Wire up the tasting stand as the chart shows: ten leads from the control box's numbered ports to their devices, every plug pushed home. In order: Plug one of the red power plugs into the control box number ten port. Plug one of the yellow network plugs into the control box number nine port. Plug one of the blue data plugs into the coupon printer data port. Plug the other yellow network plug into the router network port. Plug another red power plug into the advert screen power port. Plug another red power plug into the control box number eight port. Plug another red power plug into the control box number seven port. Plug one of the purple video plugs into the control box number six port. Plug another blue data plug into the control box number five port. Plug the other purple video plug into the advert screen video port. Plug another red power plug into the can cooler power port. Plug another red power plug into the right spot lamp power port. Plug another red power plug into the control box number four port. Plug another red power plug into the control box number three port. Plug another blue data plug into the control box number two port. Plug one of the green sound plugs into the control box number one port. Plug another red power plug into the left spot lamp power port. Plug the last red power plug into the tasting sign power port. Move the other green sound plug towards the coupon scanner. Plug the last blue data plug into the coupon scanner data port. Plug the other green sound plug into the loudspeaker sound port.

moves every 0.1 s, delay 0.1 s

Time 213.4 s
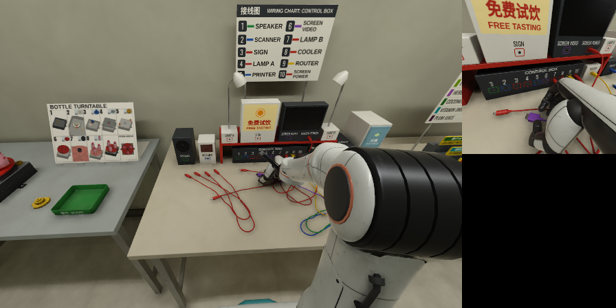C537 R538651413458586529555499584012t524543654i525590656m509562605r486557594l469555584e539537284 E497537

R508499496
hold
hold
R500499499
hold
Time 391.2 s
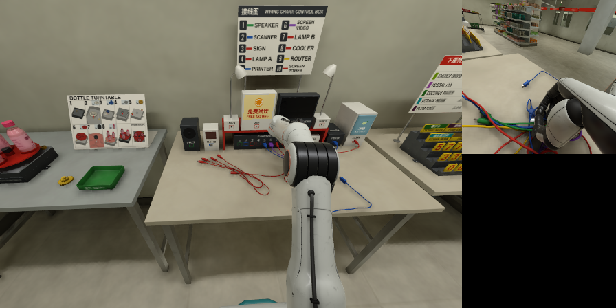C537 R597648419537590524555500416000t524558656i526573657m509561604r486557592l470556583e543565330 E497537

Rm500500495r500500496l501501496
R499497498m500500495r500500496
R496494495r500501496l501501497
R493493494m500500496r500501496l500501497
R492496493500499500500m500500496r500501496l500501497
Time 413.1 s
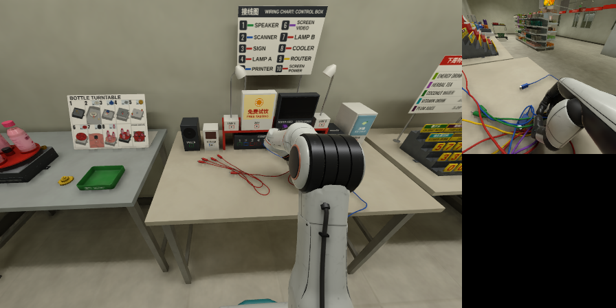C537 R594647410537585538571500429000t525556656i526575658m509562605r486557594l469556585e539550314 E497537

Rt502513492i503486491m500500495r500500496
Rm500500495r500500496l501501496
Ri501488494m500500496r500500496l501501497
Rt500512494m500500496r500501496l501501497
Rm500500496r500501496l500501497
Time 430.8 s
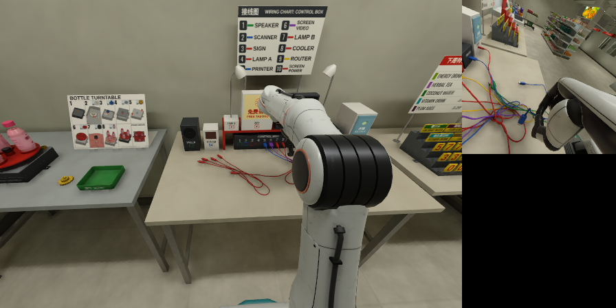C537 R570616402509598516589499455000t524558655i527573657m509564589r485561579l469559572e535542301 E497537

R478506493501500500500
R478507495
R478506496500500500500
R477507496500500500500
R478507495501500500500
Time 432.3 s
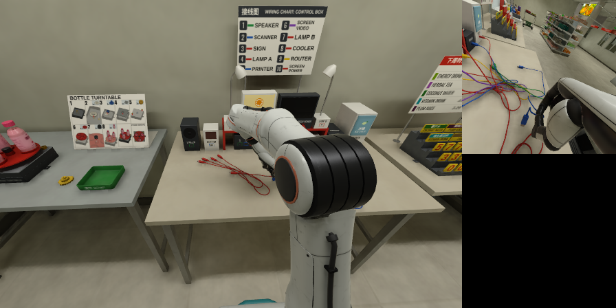C537 R546628397511598519589499455000t524558655i527573657m510564589r485561579l469559572e529542299 E497537

hold
hold
hold
R501499498
R506501496501500499500
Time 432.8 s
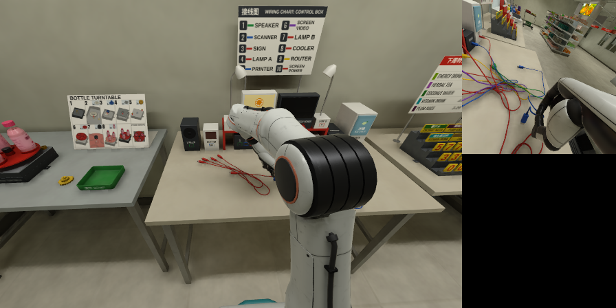C537 R546628397511598519589499455000t524558655i527573657m509564589r485561579l469559572e529542298 E497537

R512503494503500499500
R515504492503500499500
R515504492503500499500
R515504492503500498500
R515504493504500498500
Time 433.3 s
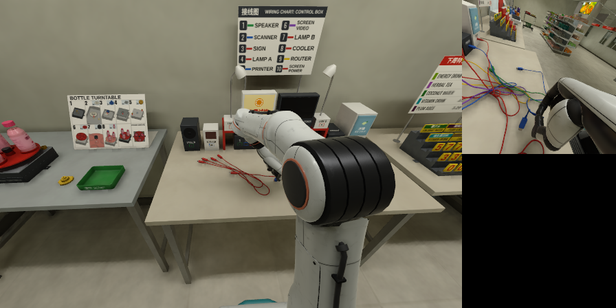C537 R551630395512597523589500455000t524558655i527573657m510564589r485561579l469559572e531540294 E497537

R514507493504500498500
R513511493505500497500
R513513493505500497500
R512512493505501497500
R513511492506501497500
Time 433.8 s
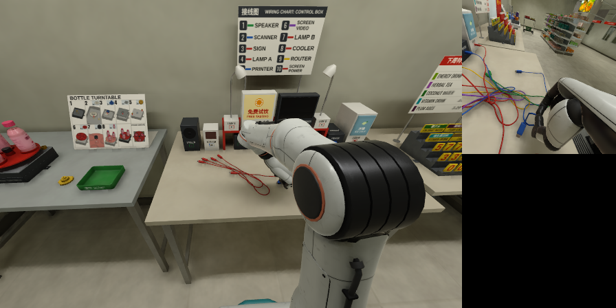C537 R558635392516594530589500455000t524558655i527573657m509564589r485561579l469559572e532538289 E497537

R512512493506500497500
R510513494505500497500
R507513496504500497500
R506514497504500497500
R505514497505500498500
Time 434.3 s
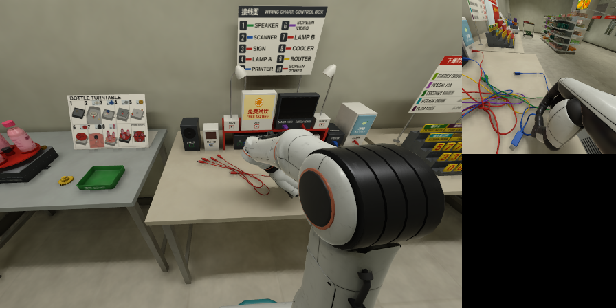C537 R565642390520589540589500455000t524558655i527573657m509564589r485561579l469559572e533537287 E497537

R505514496505500498500
R506512497505500498500
R503508498
hold
R500499499
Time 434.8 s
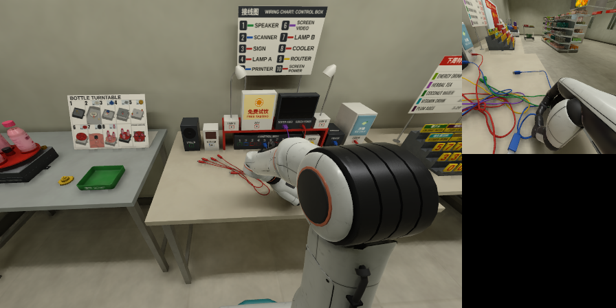C537 R568649389524585547589500455000t524558655i527573657m509564589r485561579l469559572e533538288 E497537

hold
hold
hold
R500502500500501499500
R500505500
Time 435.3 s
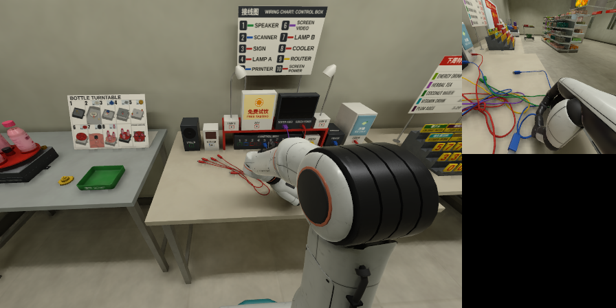C537 R567649389524585547589500455000t524558655i527573657m509564589r485561579l469559572e533538288 E497537

R499507500
R500506500
hold
R500500499
hold
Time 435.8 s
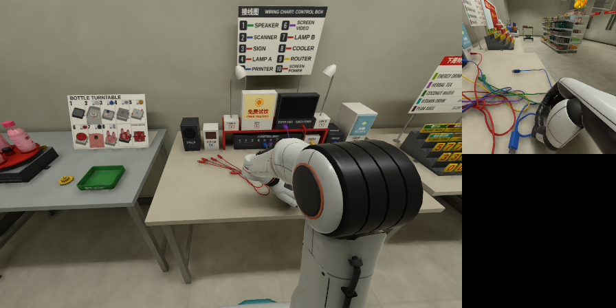C537 R567652389525585547589499454000t524558655i527573657m509564589r485561579l469559572e532538290 E497537

hold
hold
Rt501506496i501495496m500500503r500499502l501499502
Rt500495499i499506498m499498509r500498506l501498505
Rt500488500i498514500m500496512r501495510l502496508
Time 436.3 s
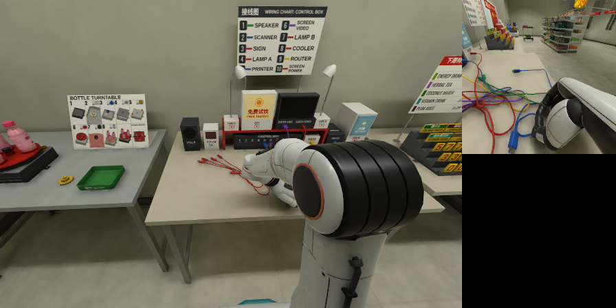C537 R567652389525585547589499454000t524557654i527574656m509564590r485560581l469559573e532538290 E497537

Rt500487501i498515501m499498511r500498511l501497509
Rm500500507r500499507
Ri500503500m500500503r500500503l500500504
Rt500499500m500501503r500500502
Rt500501500i500499500
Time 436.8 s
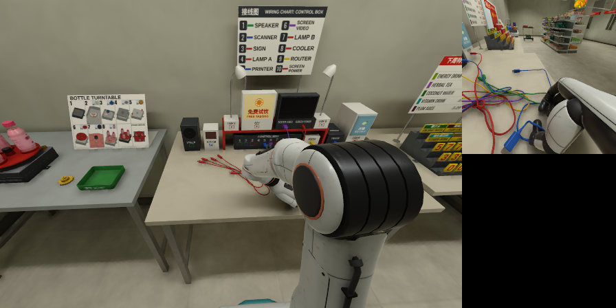C537 R567652389525585547589499454010t524544655i525589657m509561604r486557593l470555584e532538290 E497537

Rt500501500
R500498500
R500488500
R500478500
R501473499
R501473499
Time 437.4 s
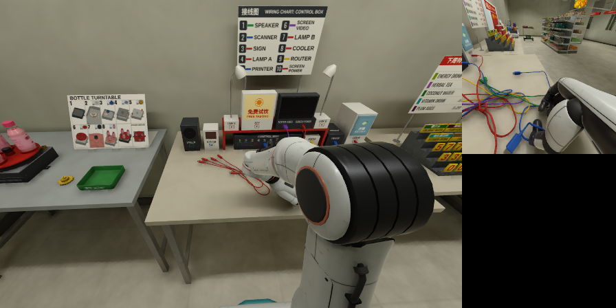C537 R567647389525585547589499454010t524545655i525589657m509562606r486557594l470555585e533538287 E497537

R500473500
R500475500
R500485500
R501495500
hold
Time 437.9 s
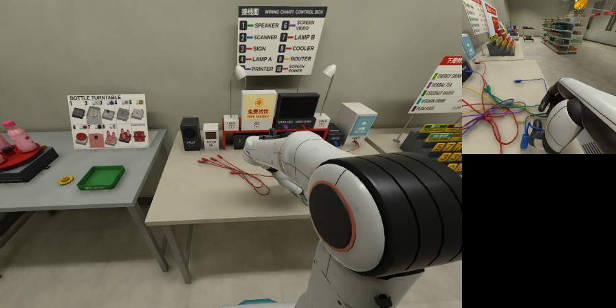C537 R567634389525585547589499454010t524545655i525589657m509562606r486557594l470555585e534536281 E497537

hold
hold
hold
R499505499500499500500
R499510499
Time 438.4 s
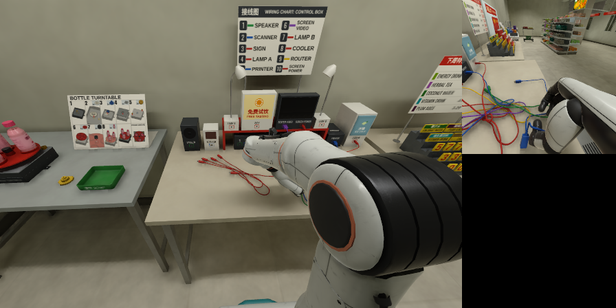C537 R567634389525585547589499454010t524545655i525589657m509562606r486557594l470555585e534536281 E497537

R499513500
R499513499
R498513499
R498512499
R499512499
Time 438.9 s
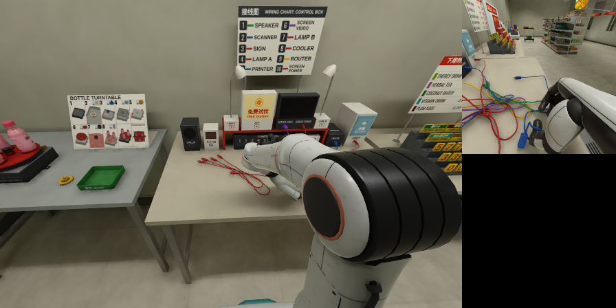C537 R566641389525585547589499455010t524545655i525589657m509562606r486557594l470555585e533537284 E497537

R499512499
R498513500
R498512500
R499507499
hold
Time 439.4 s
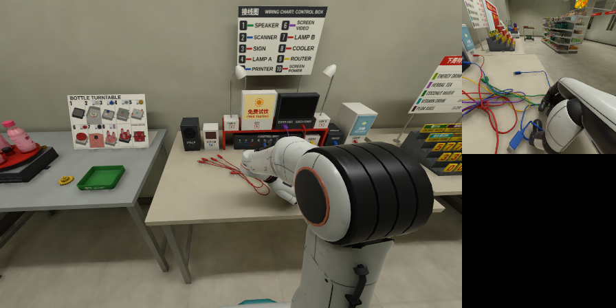C537 R565648390525585547589499455010t524545655i525589657m509562606r486557594l470555585e532538288 E497537

hold
hold
Rt500497500i499503500
Rt500491500i499508500
Rt499486503i498513502
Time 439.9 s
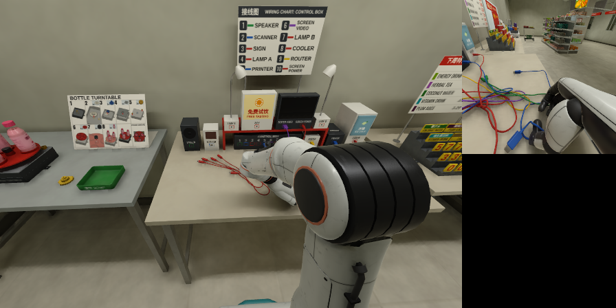C537 R565649389525585547589499455011t524544655i525590657m509562606r486557594l470555585e532538288 E497537

Rt497484512i498512510
Ri498508509
Rt498495507i499505507
Rt497500501
Rt497501500
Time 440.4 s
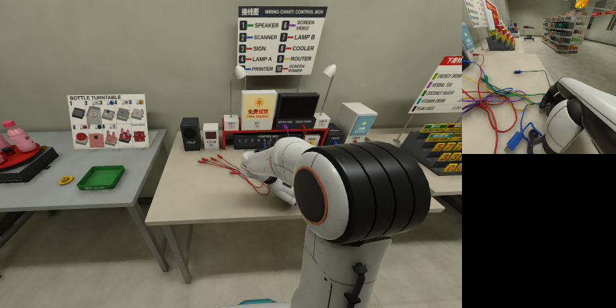C537 R565649390525585547589499455037t521525666i522606667m509562606r486557594l470555585e532538288 E497537

Rt499500500
Rt502499500
hold
hold
hold
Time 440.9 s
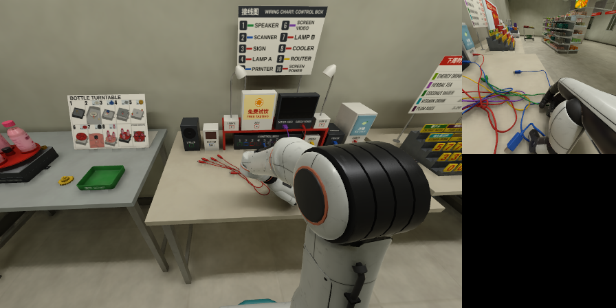C537 R565649389525585547589499455038t520526666i522607668m509562606r486557594l470555585e532538288 E497537

hold
R501498499
R500494500
R498489500
R497486499
R498485499
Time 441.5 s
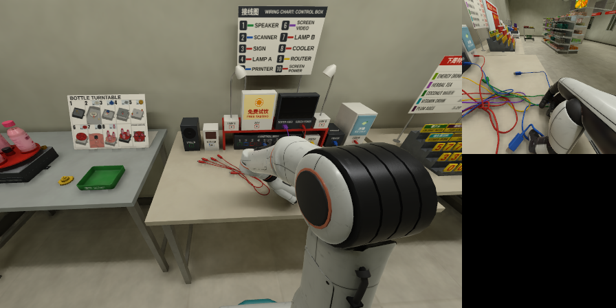C537 R564646390525585547589499455038t521526666i522607668m509562606r486557594l470555585e532538287 E497537

R498486500
R498487500
R498486500
R498486499
R498487499
